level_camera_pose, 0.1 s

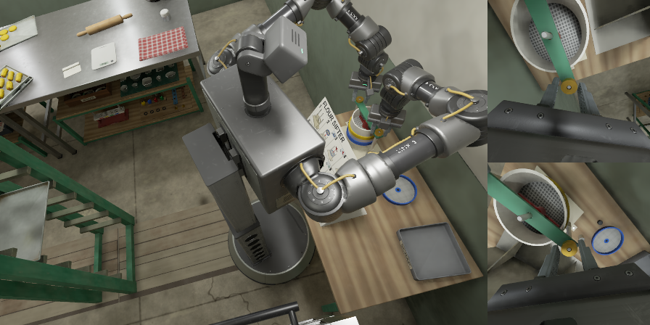R 372 946 605, 0 100 0, 92 0 -39, 36. L 334 947 770, 0 100 0, -94 0 34, 36. Base. Camera 1154, -13 87 47, 99 15 0
R593737401500600500592500461036 L584737443500600500406500534036 B500500500

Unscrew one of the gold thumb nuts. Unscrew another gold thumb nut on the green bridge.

R593737401500600500592500461000 L583737443500600500406500533000
